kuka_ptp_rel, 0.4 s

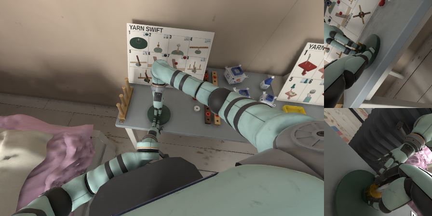R joints 46 23 -41 60 120 -125 -76, 432 -138 40, 0 -1 -100, -89 47 0, 18, tips 9 26 104, 19 58 105, 3 55 105. L joints 26 9 -72 93 11 -85 77, 323 -68 0, 10 11 -99, -86 51 -3, 25, tips 46 -87 63, 23 -121 81, 4 -130 85. Torso joints 279. Base. Camera 111 -16 671, 45 -20 -87, -33 -94 4

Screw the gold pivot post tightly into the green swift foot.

R: PTP_REL {A1 -0.65, A2 0.36, A3 0.74, A4 0.68, A5 -0.56, A6 1.75, A7 1.12}
R: GRIP(3.6)
R: SET_thumb({thumb_x 1.7, thumb_y 0.0, thumb_z -1.0})
R: SET_index({index_x -1.0, index_y -0.6, index_z -0.4})
L: GRIP(9.4)
L: SET_middle({middle_x -0.8, middle_y 1.2, middle_z -0.2})
